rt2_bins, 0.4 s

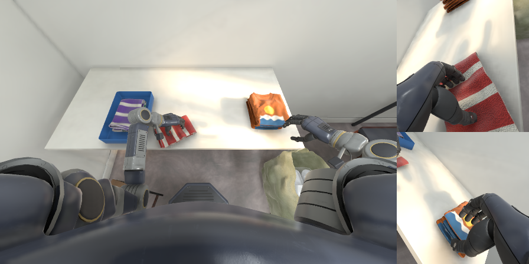R 358 -388 175, 32 19 -93, 81 46 38, 45, tips 15 17 124, 21 77 126, 4 76 125, -12 76 122, -28 79 109. L 445 125 28, 0 -1 -100, -55 84 -1, 69, tips 14 -6 126, 21 -89 126, 4 -92 125, -12 -90 122, -27 -88 109. Base. Head 0 62. Camera 96 -1 666, 47 0 -88, 0 -100 0

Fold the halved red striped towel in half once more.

0 128 128 128 128 128 128 136 128 128 128 128 128 128 128 128 128 128 128 128 128 128 128 127 130 128 128 127 159 95 128 133 127 128 128 127 128 130 128 128 133 128 128 132 129 128 128 128 128 128
